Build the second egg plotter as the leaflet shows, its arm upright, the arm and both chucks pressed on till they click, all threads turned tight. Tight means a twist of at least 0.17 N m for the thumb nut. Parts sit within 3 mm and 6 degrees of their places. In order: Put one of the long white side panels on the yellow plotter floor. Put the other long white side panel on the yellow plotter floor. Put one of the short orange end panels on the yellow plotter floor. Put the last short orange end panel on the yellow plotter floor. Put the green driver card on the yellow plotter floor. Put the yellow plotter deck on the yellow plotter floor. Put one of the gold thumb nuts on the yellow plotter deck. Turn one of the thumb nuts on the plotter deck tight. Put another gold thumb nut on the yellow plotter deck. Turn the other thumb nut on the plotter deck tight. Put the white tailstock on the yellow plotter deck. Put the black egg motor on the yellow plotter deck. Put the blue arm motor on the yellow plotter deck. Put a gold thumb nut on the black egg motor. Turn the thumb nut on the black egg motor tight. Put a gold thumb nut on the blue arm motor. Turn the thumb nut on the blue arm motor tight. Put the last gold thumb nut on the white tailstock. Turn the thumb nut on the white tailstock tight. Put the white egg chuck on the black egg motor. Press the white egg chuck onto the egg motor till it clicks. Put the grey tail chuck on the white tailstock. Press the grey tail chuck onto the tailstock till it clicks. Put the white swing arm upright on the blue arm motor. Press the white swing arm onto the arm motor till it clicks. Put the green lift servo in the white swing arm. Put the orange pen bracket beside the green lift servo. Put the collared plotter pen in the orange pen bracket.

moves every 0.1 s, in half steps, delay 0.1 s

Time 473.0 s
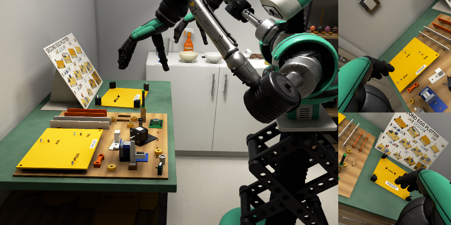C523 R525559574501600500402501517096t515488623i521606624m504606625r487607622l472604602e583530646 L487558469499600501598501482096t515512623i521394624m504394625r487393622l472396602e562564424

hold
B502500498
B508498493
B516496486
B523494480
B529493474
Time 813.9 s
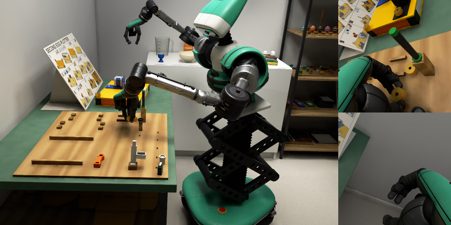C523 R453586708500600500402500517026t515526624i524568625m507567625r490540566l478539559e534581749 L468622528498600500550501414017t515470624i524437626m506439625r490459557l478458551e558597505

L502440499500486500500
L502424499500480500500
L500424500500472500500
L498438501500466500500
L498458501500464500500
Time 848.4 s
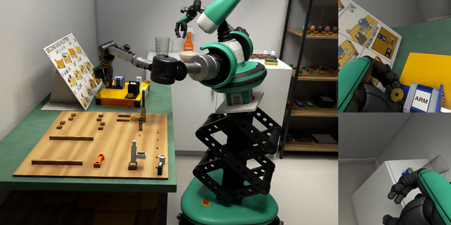C523 R523586775500600500430500572026t515526624i524568625m507567625r490540566l478539559e613580761 L432618621514598511557501418017t515470624i523437624m505438624r490459561l479460555e499579538

L498500508500612500500t500484495i500505499r500499497l500500498
L498500508502622499500l500499498
L500500509502628499500m501504499r500499498l500499498
L502500508500630500500e436496645
L502498508500570500500t499493498i499502499m500502499e469492582
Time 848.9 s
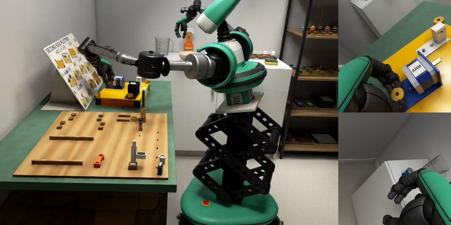C523 R523586775500600500430500572026t515526624i524568625m507567625r490540566l478539559e613581761 L432619622515599495465501407016t516469624i524437624m506438624r490458557l479459552e485580558

L502498504499474498500t500501500i499500500m499500500r500500501l500501501e509494475
L499498498500402500500i500499500m499498500
L502498495502378499500t500501500i500498500
L503496496502376499500t501500500e571502386
L504496498502380499500i500499500
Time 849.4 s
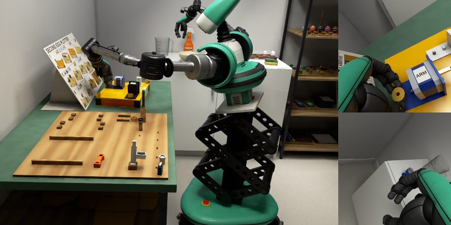C523 R523585775500600500430500572026t515526624i524568625m507567625r490540566l478539559e613581761 L432619622517599501507500400021t514473624i524435624m505437624r491459558l478460553e488580552

L503498501503400501500i500501501m501500502r499501508l501501507
L502498499504432503500t500499500
L500498500503464501500i500502501
L500500500500488500500t501495499i500499500m500500499r500500502
L499500503500504500500t502488497i499502499m500503498r500500499l500500499
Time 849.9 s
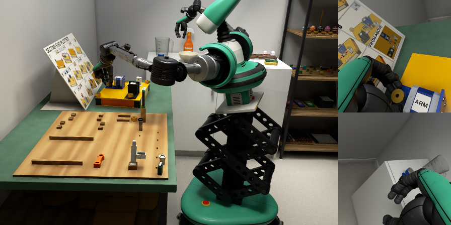C523 R523585775500600500430500572026t515526624i524568625m507567625r490540566l478539559e613581761 L432618622513598513565501424022t514474625i524436625m506437626r490460566l479461559e499580537

L499500503500514500500t502482495i499505498m500506497r500500497l500500497
L499500503500536500500t502481495m500506498l501500497
L497500504497570499500i500504499r500500497
L498500505498600501500i500505499m500506498r500500497l501499497
L499500507500618500500
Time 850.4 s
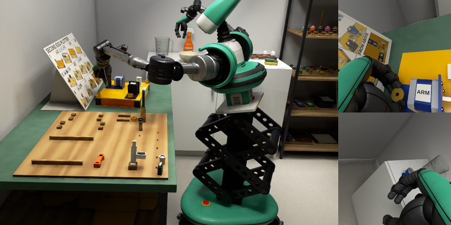C523 R523585775500600500430500572026t515526624i524568625m507567625r490540566l478539559e613581761 L432618621516599506536500407017t515470624i523437624m506439624r490460562l479461556e496580541

L500500509502624499500r500500497
L502500508499628498500t500485495m499505498r500499497l500500498e434496637
L504500507500608500500t500490497i499503499m499503499r500500498e452486623
L502500504500524500500t500497500i500501500m500501500r500500501l500500501e490492528
L500498500500434500500t499500500i500499500m501499500
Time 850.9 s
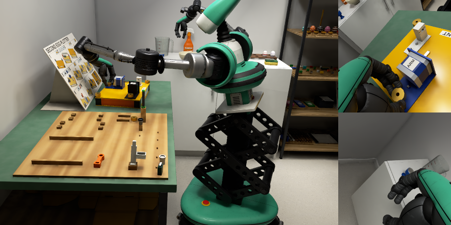C523 R523586775500600500430500572026t515526624i524568625m507567625r490540566l478539559e613581761 L432619622514599491445500417017t516471624i524438625m506440624r490459559l479460553e481580567

L500498496500384500500t499500500i500498500m501497500e558504374
L502498495502376499500t500501499i500497500m500497500
L503500496502378499500
L503498496503384501500t500498500i500500501m499500501r500500506l500501505e568498414
L502498499503414501500t500495500i500500501m500499501
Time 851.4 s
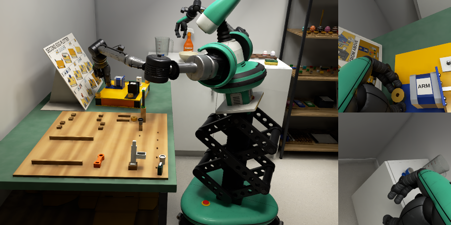C523 R523586775500600500430500572026t515526624i524568625m507567625r490540566l478539559e613581761 L432619622516598506537499407023t515474624i524435625m507437624r490459561l479460555e493580545

L502496499503448501500t501488498i499503500m500503500r500500503l500500502
L500500500501478502500t502482495i499506498m500506498r500500497l501499498
Lt502482494m500506497r500500497
Lt502482495i499506498m499507497r500500497l501499497
L499498503500500500500i499504499r500500497
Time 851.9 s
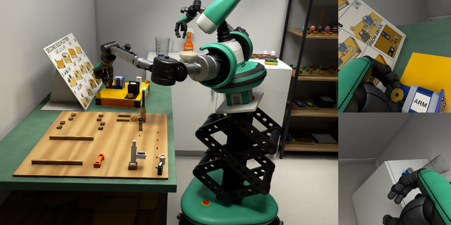C523 R523586775500600500430500572026t515526624i524568625m507567625r490540566l478539559e613581761 L432619621512598512565501424017t514470624i523438624m507438625r490460563l479460557e500580537

Li499505499m499507498l500500498
Lr500500497l500500498
L496500502500518500500t502484496i500504499m500506498r500499497l500500498
L496500505498556501500t502486496i500503499m500505498l500499498
L496502505498588501500t502488497i500502500m500504499r500499498l500499498
